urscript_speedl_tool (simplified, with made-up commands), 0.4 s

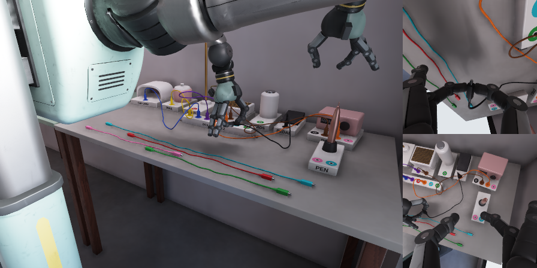R 341 93 706, 8 88 46, 97 3 -24, 40, tips 0 -30 145, 23 102 129, 0 28 146, -23 102 129. L 108 305 792, 21 97 -15, 83 -10 54, 9, tips 0 16 129, 23 -83 143, 0 -11 130, -23 -92 138. Base. Camera 1180, 0 39 92, 100 1 0

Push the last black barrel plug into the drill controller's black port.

right: speedl(in_tool([0.004, -0.002, 0.021, -0.05, -0.09, -0.06]), a=5)
right: rq_move(174)
right: set_thumb([0.000, 0.000, 0.000])
right: set_index([0.000, 0.000, 0.000])
right: set_middle([0.000, 0.000, 0.000])
right: set_ring([0.000, 0.000, 0.000])
left: speedl(in_tool([-0.177, 0.162, -0.098, -0.36, -0.63, 0.23]), a=5)
left: rq_move(255)
left: set_thumb([0.000, 0.000, 0.000])
left: set_index([0.000, 0.002, -0.002])
left: set_middle([0.000, 0.000, 0.000])
left: set_ring([0.000, 0.000, 0.000])
set_base([0.000, 0.000, 0.000])
